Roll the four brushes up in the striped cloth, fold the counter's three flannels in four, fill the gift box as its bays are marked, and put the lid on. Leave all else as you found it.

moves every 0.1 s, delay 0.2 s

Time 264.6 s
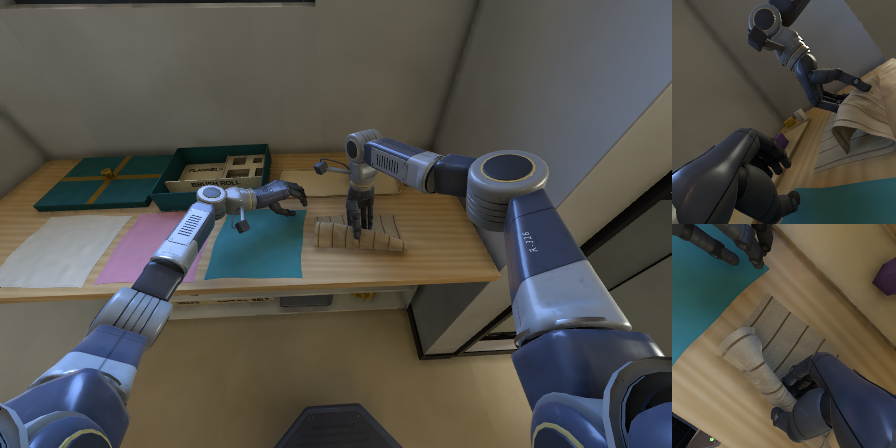C548 R513634358507569428493572569013t515534624i521562625m504561625r487560622l472562609e560561317 L470635385550582528429558459030t515475624i521431625m504431625r488430621l472428609e415607287

hold
Rl500499500
hold
Rt500501500
Ri500499500
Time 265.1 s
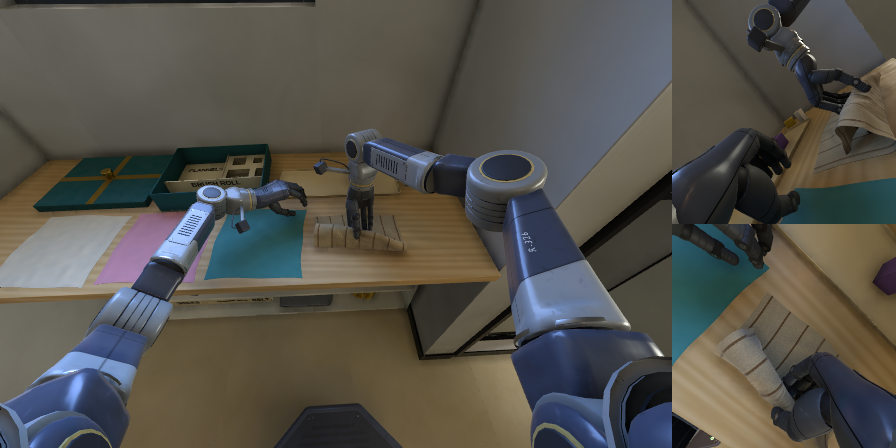C548 R513634359507569428493572569012t515535624i521562625m504561625r487557622l472559609e560561317 L470635385550582528429558459030t515475624i521431625m504431625r488430621l472428609e415607287

hold
Rt501500500
Rt500499500
Rl500499500
hold
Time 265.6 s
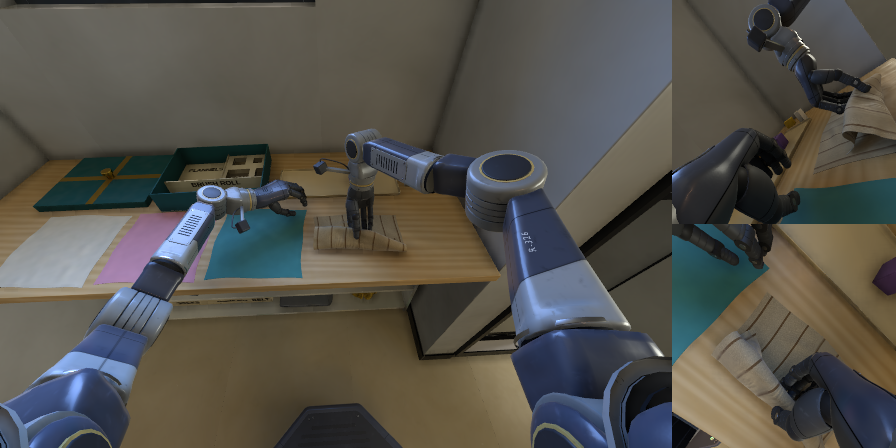C548 R513634359507569428493572569011t515535624i521562625m504561625r487556622l472558609e560561317 L470635385550582528429558459030t515475624i521431625m504431625r488430621l472428609e415607287

hold
hold
hold
hold
L501499500501500498500
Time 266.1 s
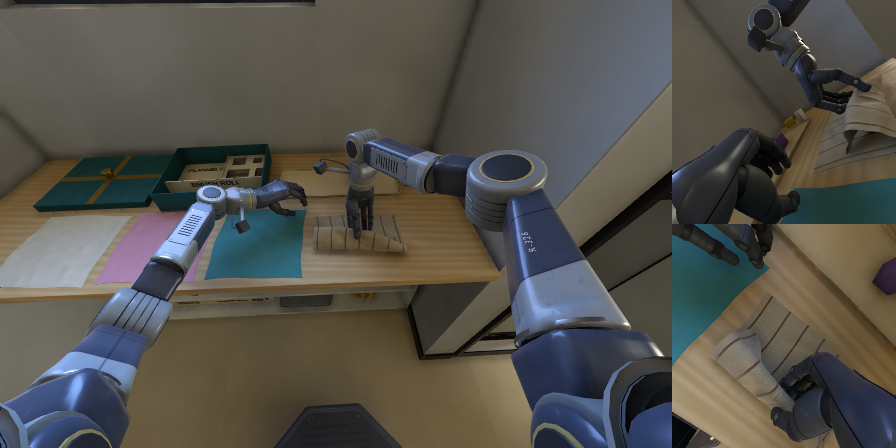C548 R513634359507569428493572569012t515534624i521562625m504561625r487556622l472558609e560561317 L470635385550582528429558459030t515475624i521431625m504431625r488430621l472428609e415607287

L501499501503500496500
L502499503504500493500
L502499504505501491500
L504500505506501490500
L504500505506500490500
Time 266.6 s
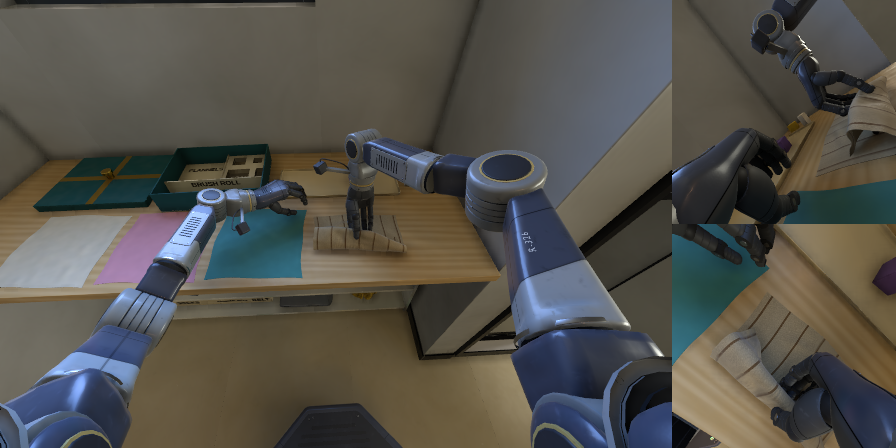C548 R513634359507569428493572569012t515534624i521562625m504561625r487556622l472558609e560561317 L471635387557576532434565463030t515475624i521431625m504431625r488430621l472428609e419608288

L503499505505501491500
L502499505505501491500
L503499504504500493500
L502499501503500495500
L501498499
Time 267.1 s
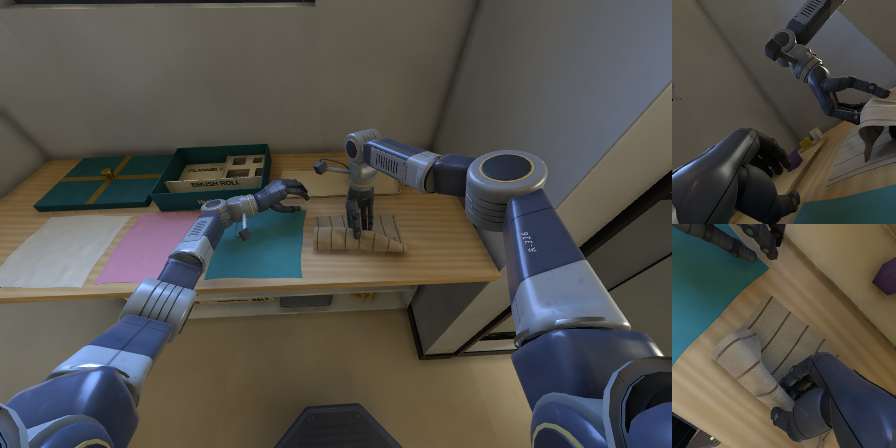C548 R513634359507569428493572569012t515534624i521562625m504561625r487556622l472558609e560561317 L473635391570561538447579471030t515475624i521431625m504431625r488430621l472428609e427605293

hold
L500498498500500500500
hold
hold
L501499498
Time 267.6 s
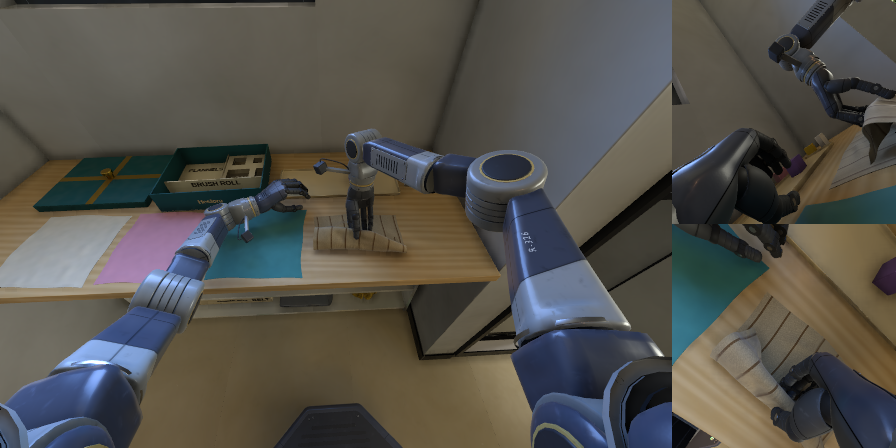C548 R513634359507569428493572569012t515534624i521562625m504561625r487556622l472558609e560561317 L473634391572558539449582473030t515475624i521431625m504431625r488430621l472428609e428604295

hold
R500499499500499500500t500504499i500498499m500499500
R500499499500498499500t500506499i500497499m500498500
R500500500500496498500
R500500501499495497500
R500499501499494497500t500504499i500498500m500498500r500499500
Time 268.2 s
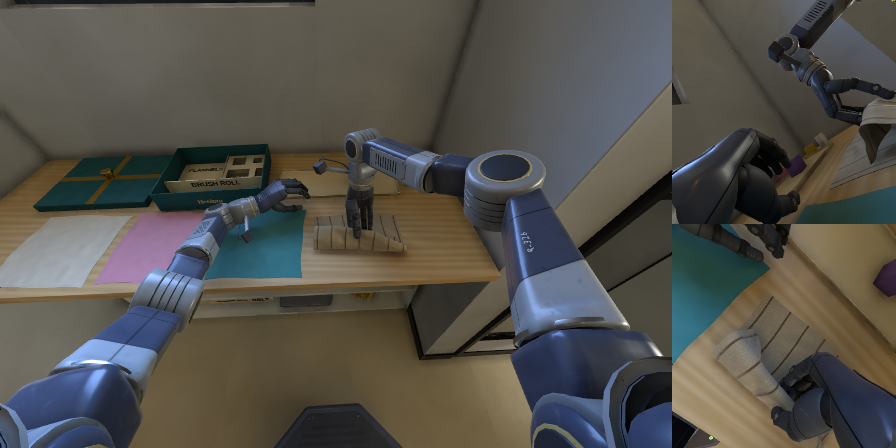C548 R513634359510569428492572569009t515536624i521561625m504561625r487556622l472558609e558561317 L473635391572558539449582473030t515475624i521431625m504431625r488430621l472428609e428604295

R499500501500493497500i500498500r500498500l500499500
R499500502500492496500m500498499
R500500501500492496500m500498499
R500501501500494497500t500501500i500499500l500499500
R500502501500496498500t500499500r500499500
